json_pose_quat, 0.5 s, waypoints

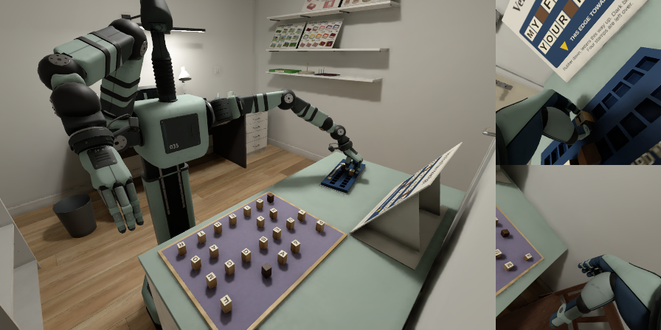R 482 -291 303, 0 0 -100, 100 0 0, 81, tips 13 -10 103, 18 89 104, 3 90 105, -11 90 102. L 495 660 34, 0 1 -100, -97 -24 0, 7, tips 12 -26 104, 13 -53 105, 5 -38 53, -8 -36 47. Base. Camera 885 -354 561, -67 59 -45, 67 74 -1
{"right": {"position": [0.482, -0.291, 0.303], "rotation": [0.001, -0.707, -0.707, 0.001], "gripper": 0.081, "thumb": [0.013, -0.010, 0.103], "index": [0.018, 0.089, 0.104], "middle": [0.003, 0.090, 0.105], "ring": [-0.011, 0.090, 0.102]}, "left": {"position": [0.495, 0.660, 0.034], "rotation": [0.003, -0.786, 0.618, 0.002], "gripper": 0.007, "thumb": [0.012, -0.026, 0.104], "index": [0.013, -0.053, 0.105], "middle": [0.005, -0.038, 0.053], "ring": [-0.008, -0.036, 0.047]}, "base": [0.000, 0.000, 0.000]}

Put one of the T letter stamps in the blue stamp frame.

{"right": {"position": [0.482, -0.292, 0.303], "rotation": [0.002, -0.707, -0.707, 0.000]}, "left": {"gripper": 0.009, "thumb": [0.012, -0.025, 0.104], "index": [0.013, -0.055, 0.105]}, "base": [0.000, -0.001, 0.000]}
